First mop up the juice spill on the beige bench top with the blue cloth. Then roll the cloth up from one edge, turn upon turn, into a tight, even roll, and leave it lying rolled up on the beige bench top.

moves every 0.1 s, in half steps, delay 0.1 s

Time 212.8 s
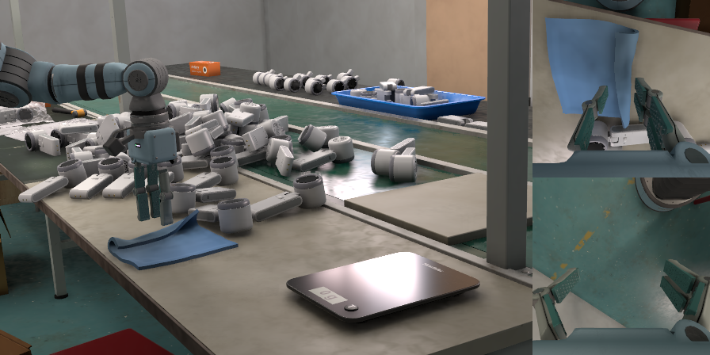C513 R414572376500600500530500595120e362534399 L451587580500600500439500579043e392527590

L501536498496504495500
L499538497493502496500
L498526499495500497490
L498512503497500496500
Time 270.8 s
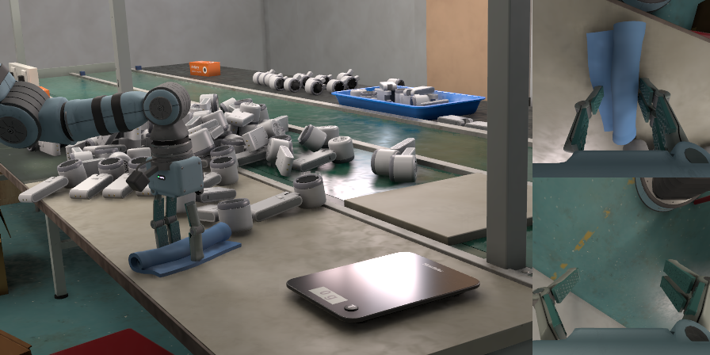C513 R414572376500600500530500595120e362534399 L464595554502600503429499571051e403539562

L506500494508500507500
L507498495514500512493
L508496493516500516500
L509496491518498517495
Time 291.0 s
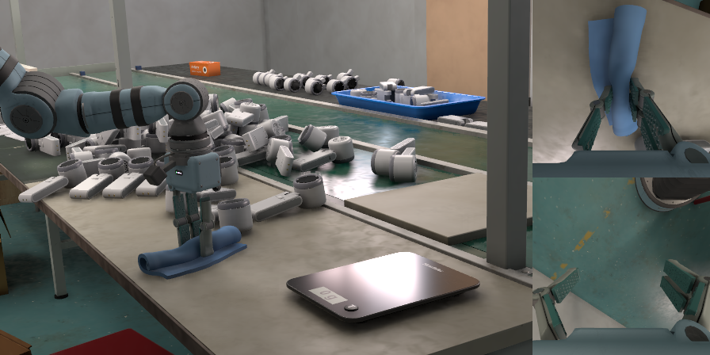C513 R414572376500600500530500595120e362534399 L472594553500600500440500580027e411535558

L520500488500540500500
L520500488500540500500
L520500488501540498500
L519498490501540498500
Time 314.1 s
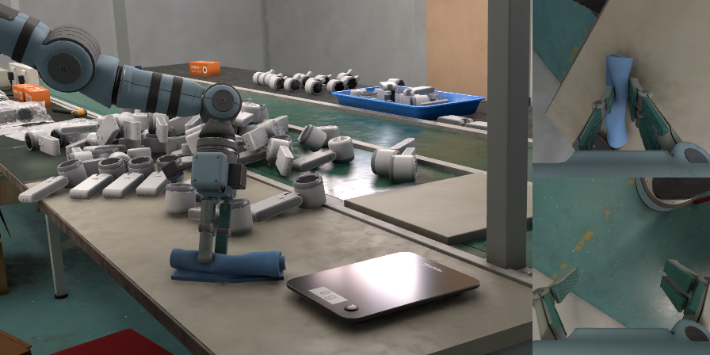C513 R415572376500600500530500595120e362534399 L476592537488590459523543587023e427518553

hold
L500500500
hold
hold
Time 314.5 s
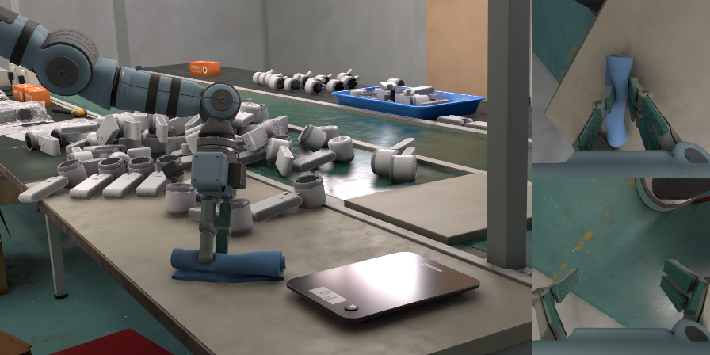C513 R414572376500600500530500595120e362534399 L476592537489591459523542588023e426519553

hold
hold
hold
L499500497515500497500
L498498492530500491500
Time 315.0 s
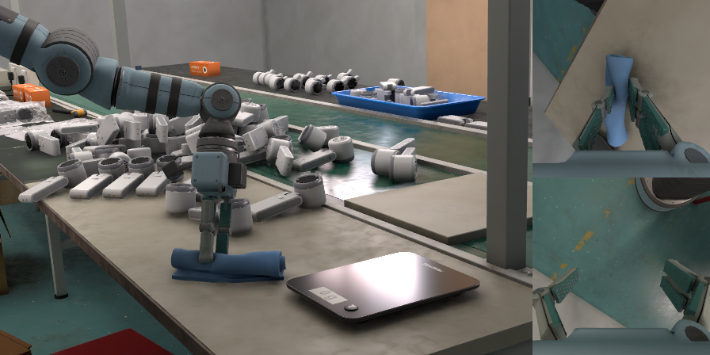C513 R415572376500600500530500595120e362534399 L476592537490593466524536590023e425521553

L497496489538500489500
L495496488538500489500
L497498489537500491500
L497498489538500489500
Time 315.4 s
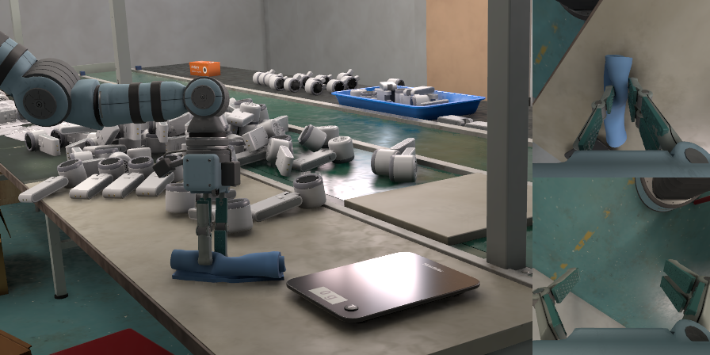C513 R414572376500600500530500595120e362534399 L475592535497599489526512596023e417531548

L497498489540500490500
L497498489538500489500
L497500489538500489500
L497500489540500490500
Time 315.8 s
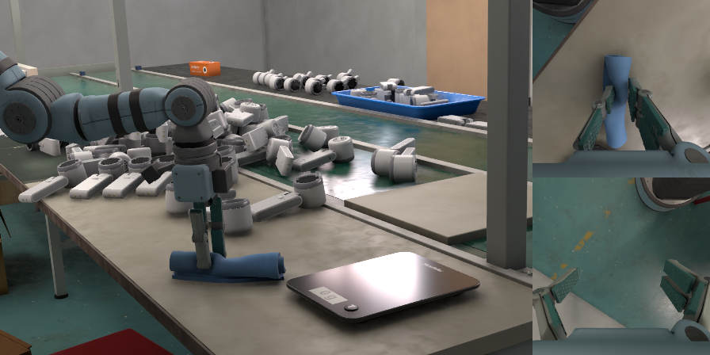C513 R414572376500600500530500595120e362534399 L475591533504599515525484595023e414535537

L497500489540500490500
L497500489540500490500
L497502489538500489500
L497502489538500489500
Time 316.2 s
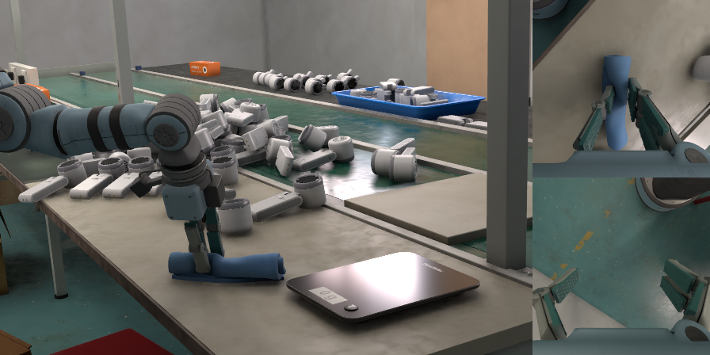C513 R414572376500600500530500595120e362534399 L474592531511590542523457587023e411536525

L497504489540500490500
L497502489538500489500
L499502490533500491500
L499502490530500491500
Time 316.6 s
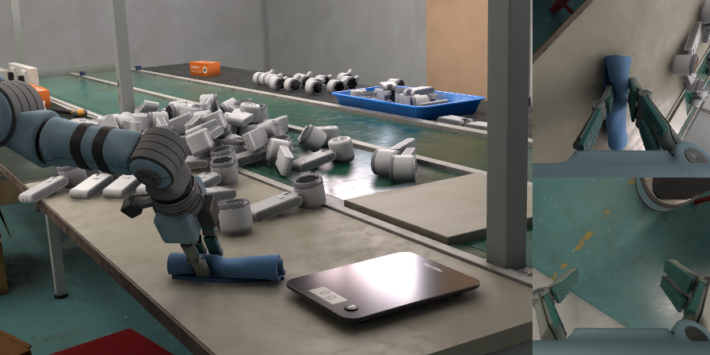C513 R414572376500600500530500595120e362534399 L474592529516575564519434573023e412531516

L499502493524502493500
L498500495515502494500
L499500497
hold
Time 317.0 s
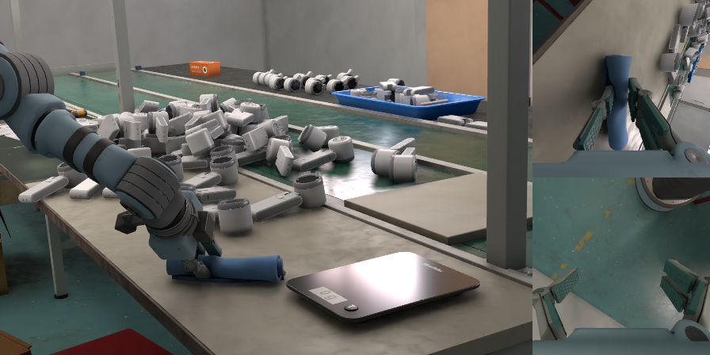C513 R414572376500600500530500595120e362534399 L473592528519566572517425564023e418522511

hold
hold
hold
L498500495494500503504e485524506
L497498489488500505509e468544512
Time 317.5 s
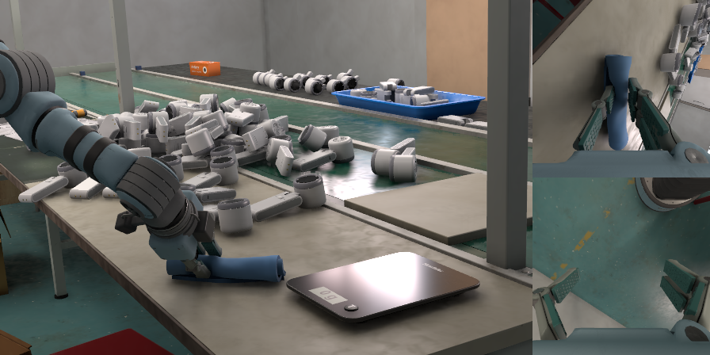C513 R414572376500600500530500595120e362534399 L474592528518568571517426566024e417524511

L494498485484500505500
L494500483484500505503
L493500480484500505500
L493500480484500505500
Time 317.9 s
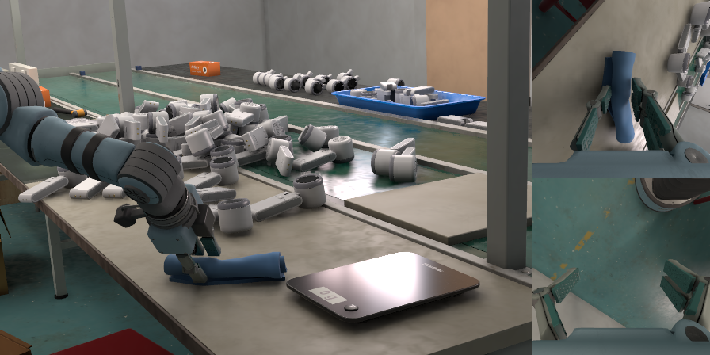C513 R414572376500600500530500595120e362534399 L473592525516575564519434573035e412530513

L496500486
hold
hold
hold
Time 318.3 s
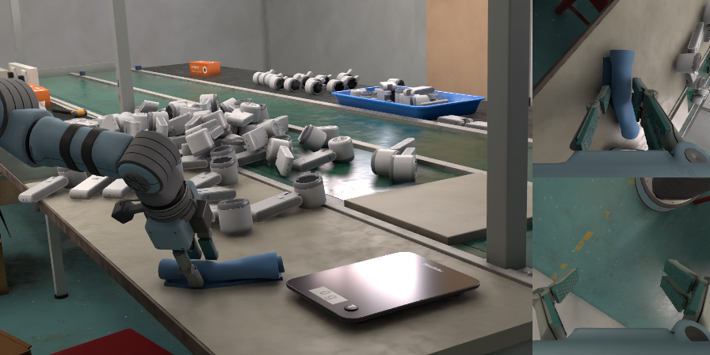C513 R414572376500600500530500595120e362534399 L472592522515579559520439576035e411531513

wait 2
L500500500500500500497
L500500500505502498500
L500500500514506496495
L500500500516508495500
L500500500517508494497
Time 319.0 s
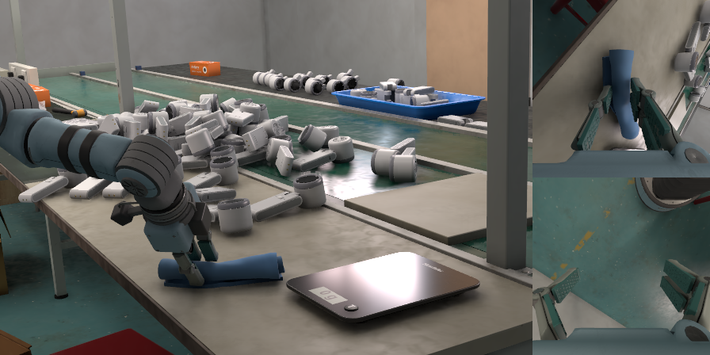C513 R414572376500600500530500595120e362534399 L472592523518575564521434572029e411530512

L500502500517508494500
L500502500516506495497
L502502501516506495500
L502502501515508494500e522466485
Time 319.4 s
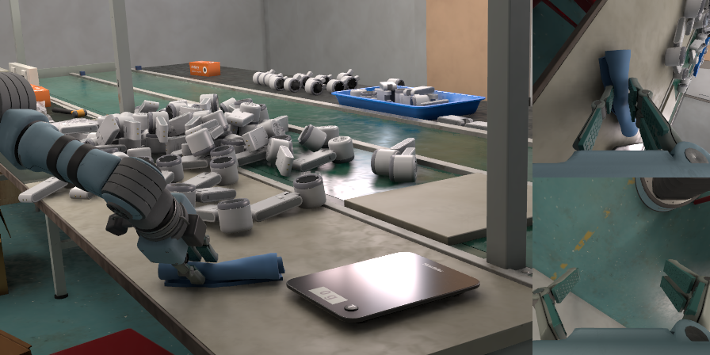C513 R414572376500600500530500595120e362534399 L472592523524566571522425562022e413525509

L500502500509506496500
L498500499
hold
hold
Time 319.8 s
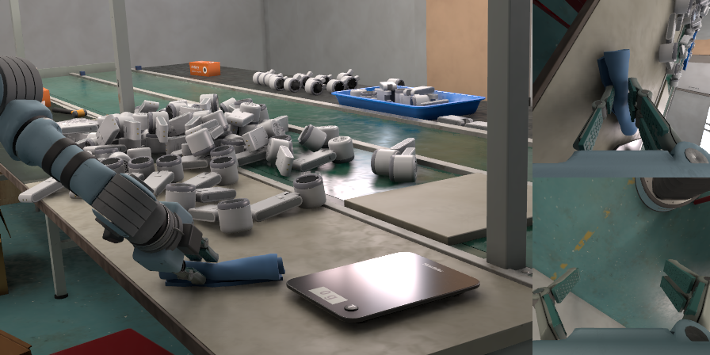C513 R414572376500600500530500595120e362534399 L472593523528561574522421557022e415523507

L502496501e489514503
L500492500497500501503e475534509
L497494501485498506500e457554520
L495496502471496511503
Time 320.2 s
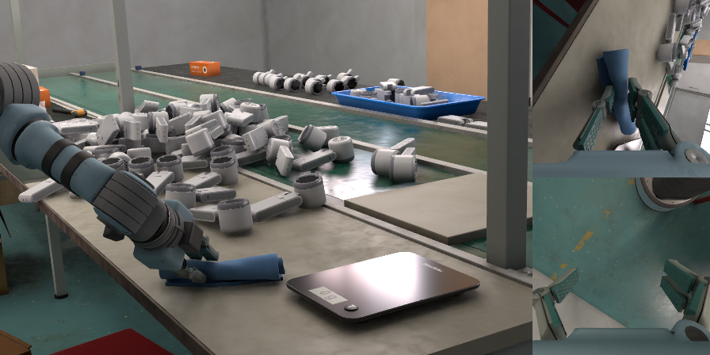C513 R415572376500600500530500595120e362534399 L472591522526565572523424561025e410529509

L495498502464496512500
L496500500464498512505
L497502496467500514500
L499502493468500512504
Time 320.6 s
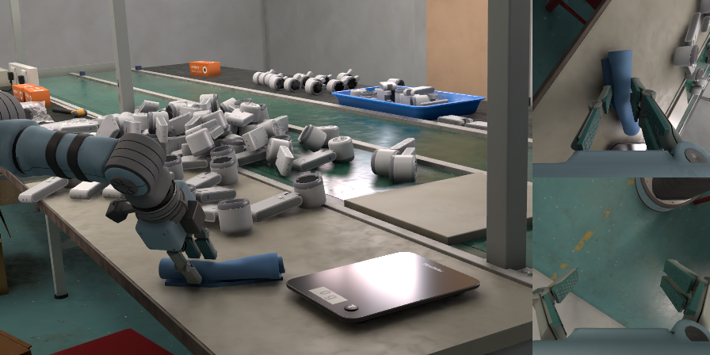C513 R414572376500600500530500595120e362534399 L471591522520581555527442577033e406536516

L497500489475500509500
L494500485482500508500
L494500483488500505500
L494500485
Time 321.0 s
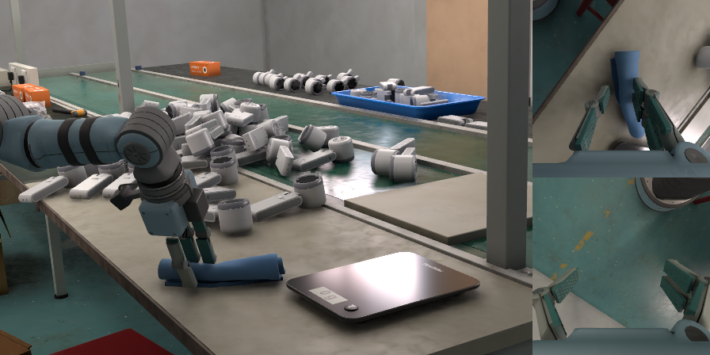C513 R414572376500600500530500595120e362534399 L470591519514591540531458585037e406537518

L496500491
hold
hold
hold
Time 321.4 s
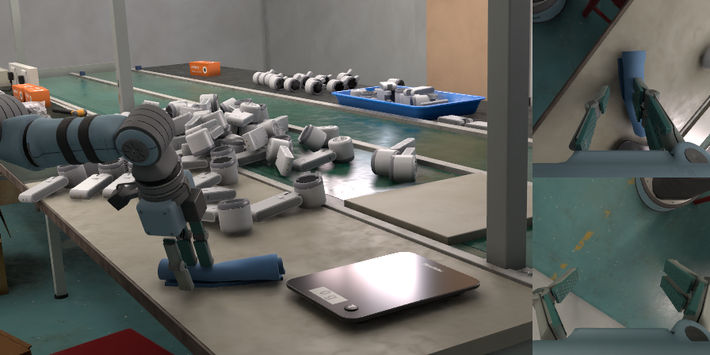C513 R414572376500600500530500595120e362534399 L470591518514591540531458585037e406537518

L502492501492498502500
L505484503483496506505
L506478506472494510500
L506476510466492511507
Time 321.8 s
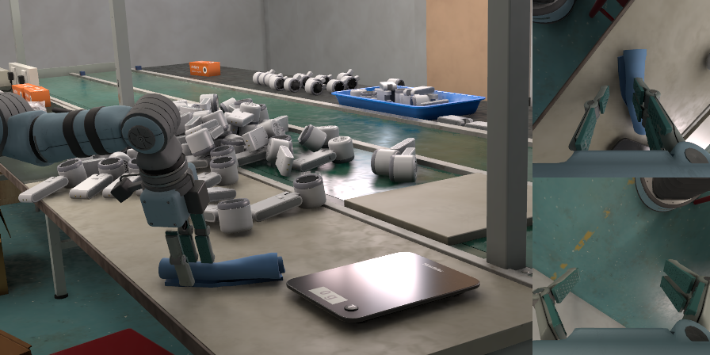C513 R414572376500600500530500595120e362534399 L471589518510595530530469590042e408537522

L509476517464490512500
L514480519464490512500
L510488515476494507500
L505496507
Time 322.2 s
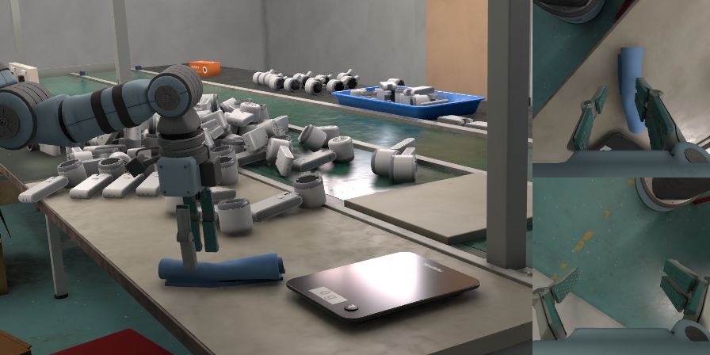C513 R415572376500600500530500595120e362534399 L473585522502600507526492596046e414535532

L499500502499500502500
hold
hold
L498500515485498503506
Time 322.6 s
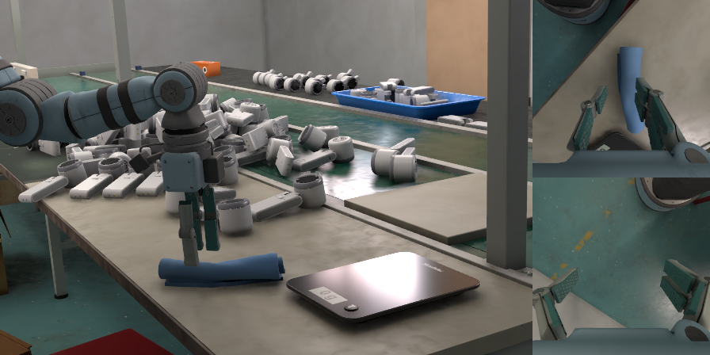C513 R414572376500600500530500595120e362534399 L473585521502600507526493596046e414535533

L499502531470496509510
L502508538462496511500
L505516532460498510500
L504522523463500509500
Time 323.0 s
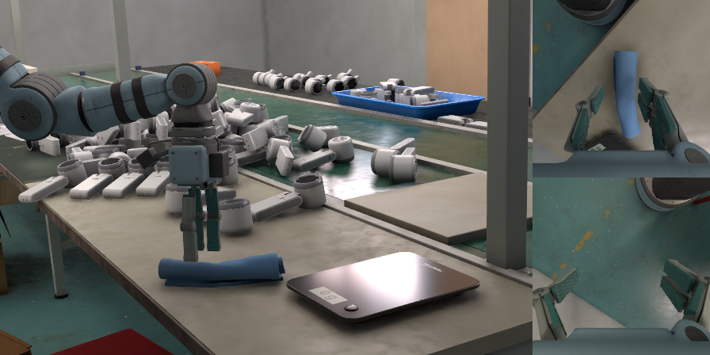C513 R414572376500600500530500595120e362534399 L473587527495599484524517596056e416533546

L502524513466500508495
L501522503468500508500
L500520500472498505482
L500514500483498502500
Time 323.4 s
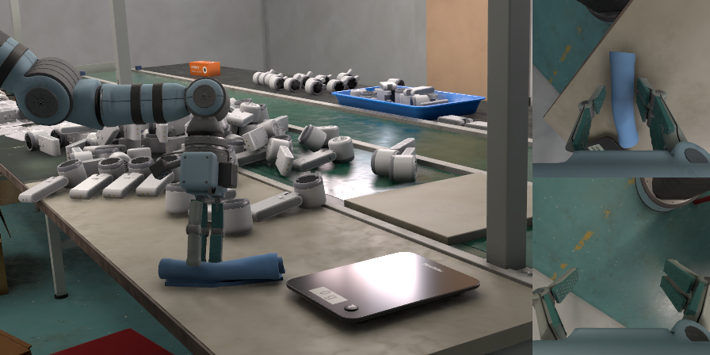C513 R414572376500600500530500595120e362534399 L473592529490592462522540589043e420529551

L500508500496500500480
L499504497500500500500
L498504495503500499500
L500500496516500495500
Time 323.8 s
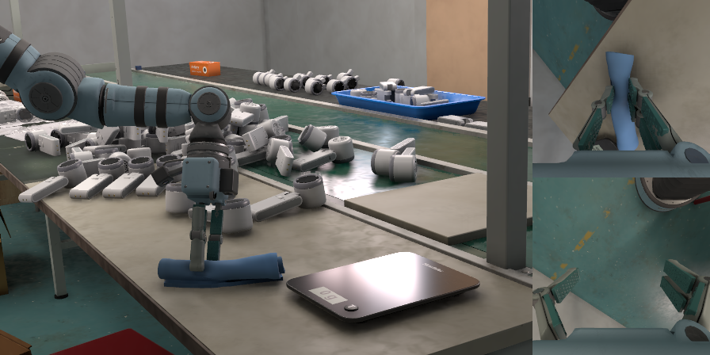C513 R414572376500600500530500595120e362534399 L473593528490591460522542588023e420528551

L500496496530500491500
L500494496538500489500
L498496495540500490500
L498498495540500490500
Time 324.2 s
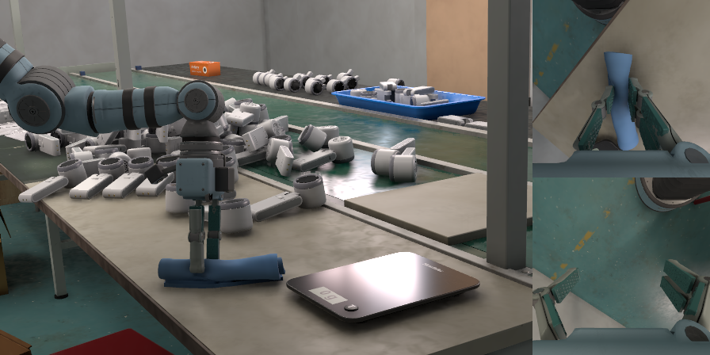C513 R414572376500600500530500595120e362534399 L473592527496598483524518596023e416533546

L498498495540502490500
L500498496540502490500
L500498496542500491500
L500500496542500491500
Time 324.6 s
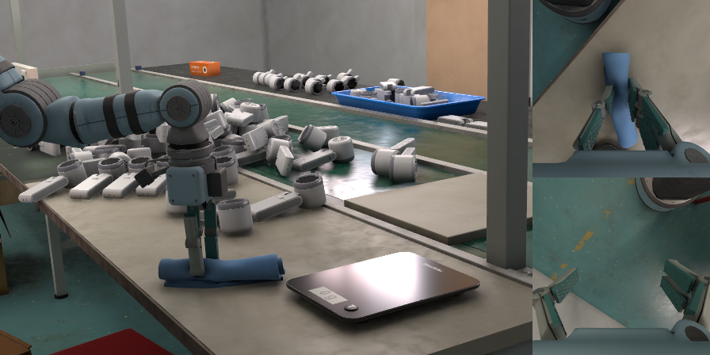C513 R414572376500600500530500595120e362534399 L473592527502599510524490596023e413536535

L498500495541500488500
L498500495541502488500
L500500496541502488500
L500502496543500489500
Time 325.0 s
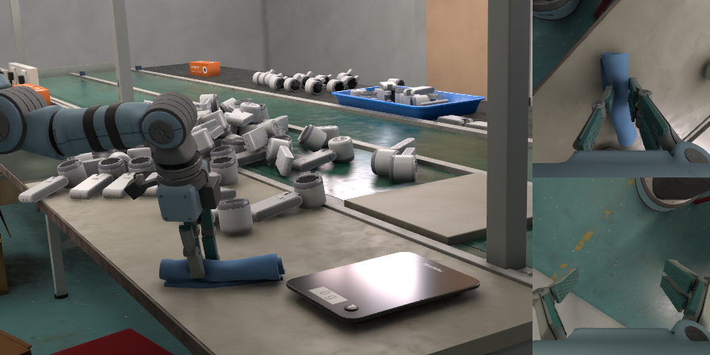C513 R414572376500600500530500595120e362534399 L473592525510592538523461589023e410536523

L500502496540500490500
L499502497540500490500
L499498497540500490500
L500498496535502490500
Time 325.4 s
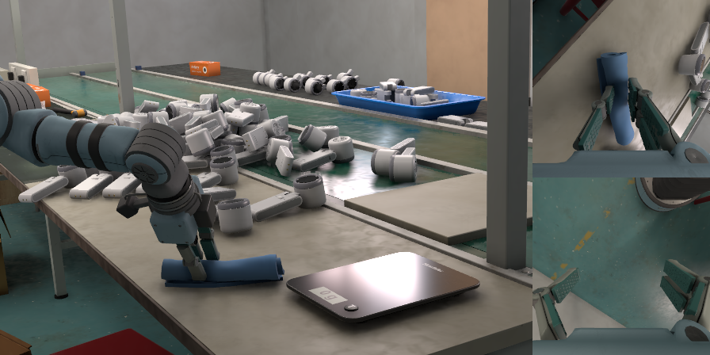C513 R414572376500600500530500595120e362534399 L473592525516575565519433572023e412530514

L501498498527502492500
L500498500515502494500
Le514478492
L497502501
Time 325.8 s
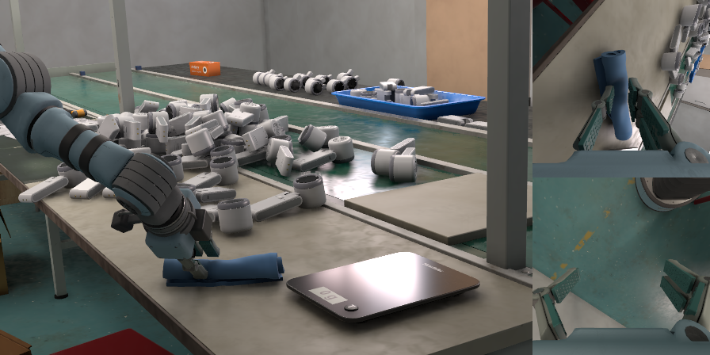C513 R414572376500600500530500595120e362534399 L473591524519567571517426565023e417522509

hold
hold
hold
L498500495489496503506
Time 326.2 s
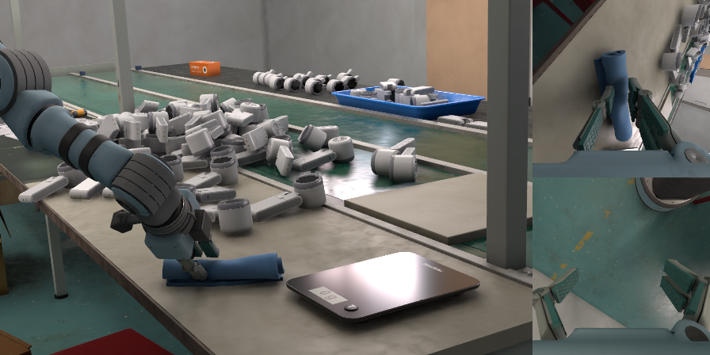C513 R414572376500600500530500595120e362534399 L473591524519568571517426566023e417522509

L494498490478494506500
L493496492470494509512
L496498503466496508500
L501500510463498509509
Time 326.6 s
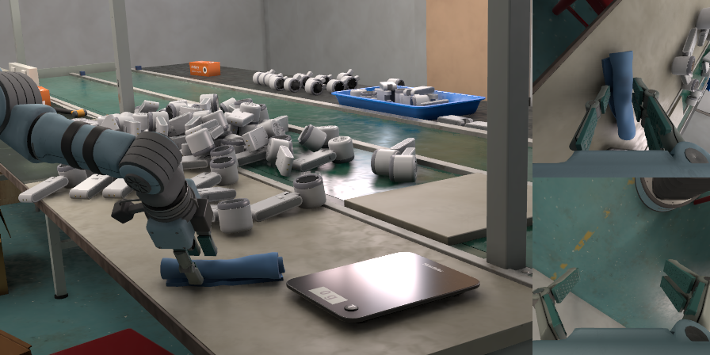C513 R414572376500600500530500595120e362534399 L472591523512583554518445581039e411531515

L502502513461500508500
L503502511460500510506
L503502511460500510500
L503504511460500510500
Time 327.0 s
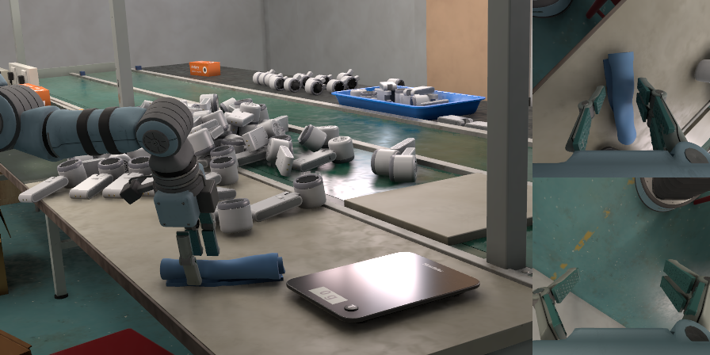C513 R414572376500600500530500595120e362534399 L472591525506596528521471593051e411535525

L501506510460500510500
L501504510460500510500
L502504508460500510500
L502504508460500510503
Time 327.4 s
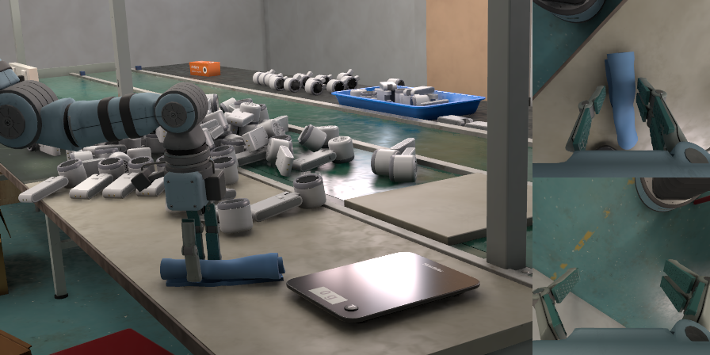C513 R414572376500600500530500595120e362534399 L473592527501600504522495597051e414535537

L502502505458500509500
L502500505458500509500
L502500505458498509500
L502498508460498510492
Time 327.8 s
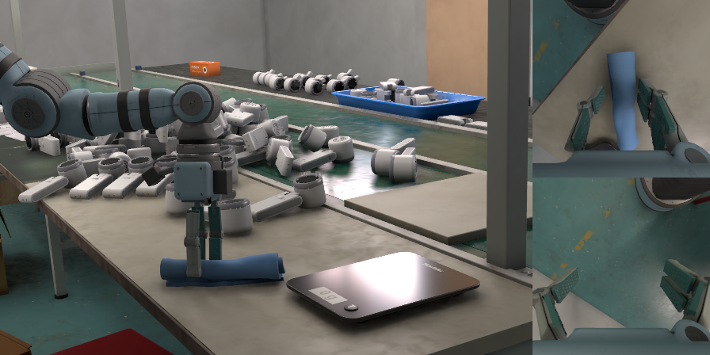C513 R414572376500600500530500595120e362534399 L473593528494596472521528594054e417532547

L501496510458500509500
L502496508467500507500
L500498504481498505500
hold
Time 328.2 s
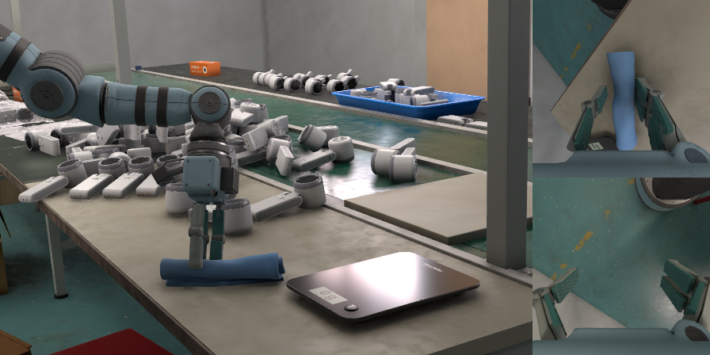C513 R415572376500600500530500595120e362534399 L473592529489588454519547586046e421526553

L500498500500500500500
hold
hold
hold
L501504503500500500490
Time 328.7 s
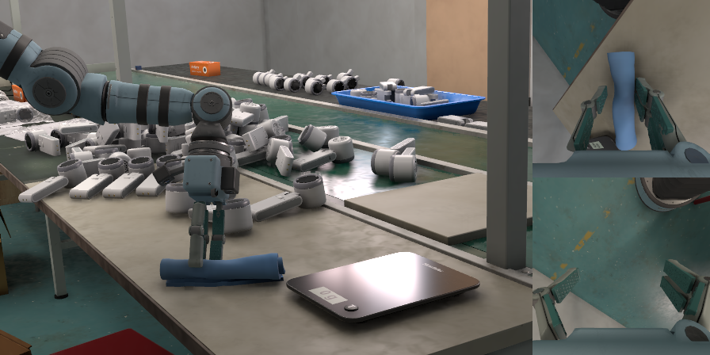C513 R414572376500600500530500595120e362534399 L473592529489588455519547586046e421526553

L501504503500500500478
L500502500
L499500497503500499500
L498500492515502497500
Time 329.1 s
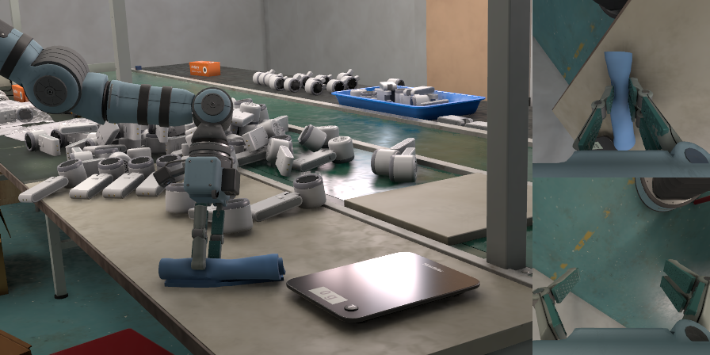C513 R414572376500600500530500595120e362534399 L473593529490589456520545587024e421526552

L497498489529502493497
L498496487537502491500
L498496487537502491500
L498498487537502491500
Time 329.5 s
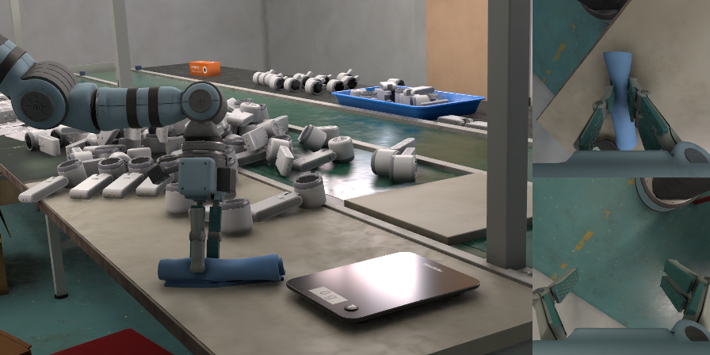C513 R414572376500600500530500595120e362534399 L473592527494597477523524594021e417532547

L498498487537502491500
L498498487537502491500
L498498487537502491500
L498500487538502489500
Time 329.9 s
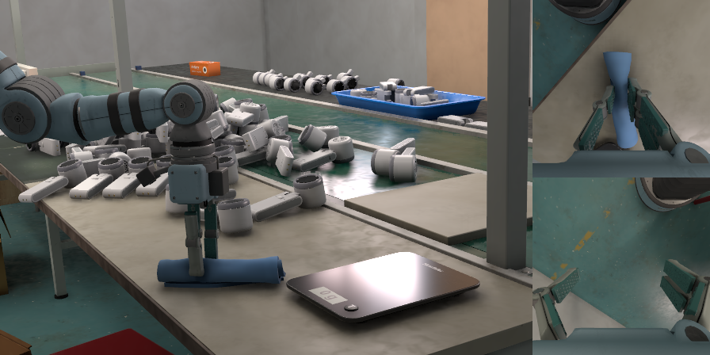C513 R414572376500600500530500595120e362534399 L473592525500600503525497597021e414535536

L498500487538502489500
L498500487540502490500
L500502488540502490500
L501502487538504489500
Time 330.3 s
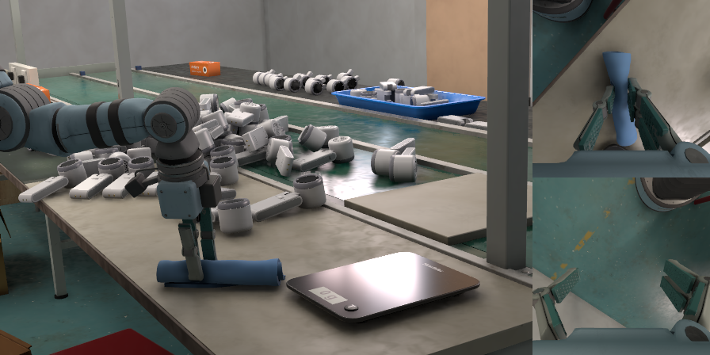C513 R414572376500600500530500595120e362534399 L472592522507595529524470592021e411535524

L498502487538504489500
L497502489538502489500
L498502487536502488500
L498504487536504488500
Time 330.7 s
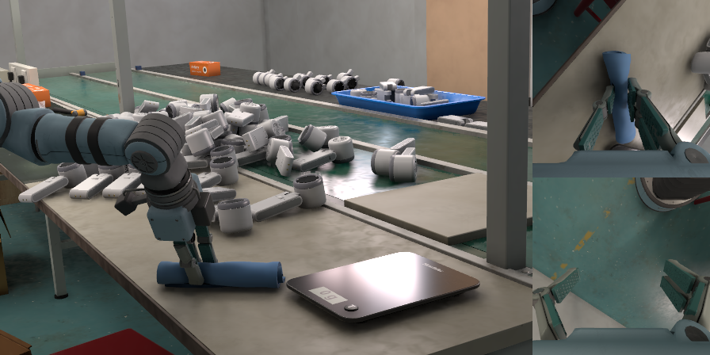C513 R414572376500600500530500595120e362534399 L472592520515583553522445580021e410532514

L500502488534504489500
L499500493522502494500
L500498496508502498500
hold
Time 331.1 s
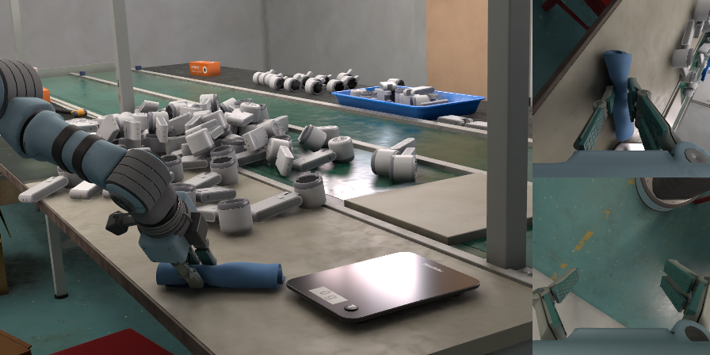C513 R414572376500600500530500595120e362534399 L472592518520572566521431569021e414524508

hold
L502502505497496501500
L502502508495492502500
L504500509495490502500
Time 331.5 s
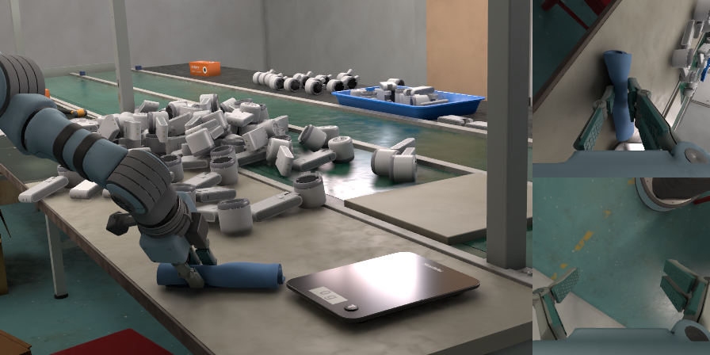C513 R414572376500600500530500595120e362534399 L472593519517574565519433572021e416522509

L501500510495490502500e531464501
L500498512495490502500e528472504
L500498512495490502500e511492509
L501498507
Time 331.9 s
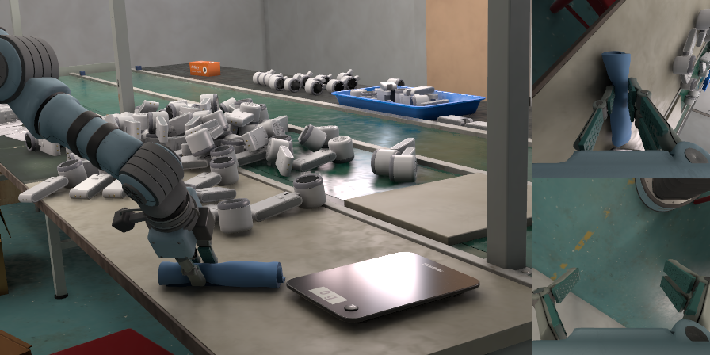C513 R414572376500600500530500595120e362534399 L473592521512576564514435575021e420517510

hold
hold
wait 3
L501500507497496501500e492520510
L504500514492496502500
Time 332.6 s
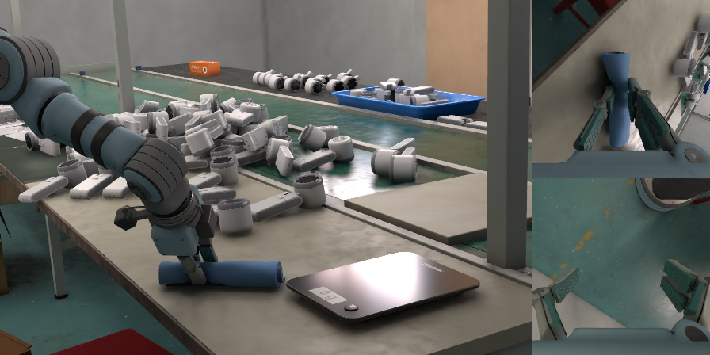C513 R414572376500600500530500595120e362534399 L473592522511577563514436575021e420519510

L504502518490496501500
L503502520490496501500
L503500520492494502500
L502500517492496502500
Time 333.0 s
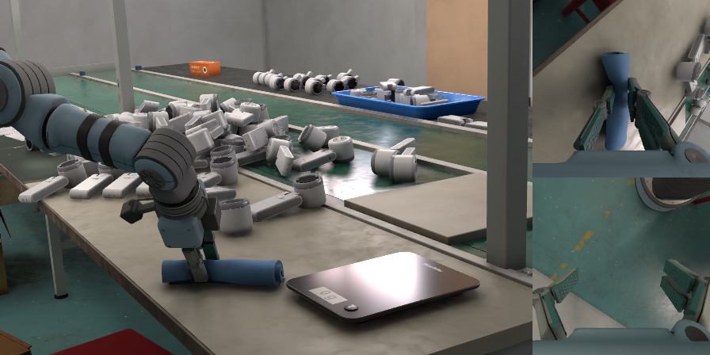C513 R414572376500600500530500595120e362534399 L473593526508581558512442580021e417526515

L500500512
L499500506
hold
hold
hold
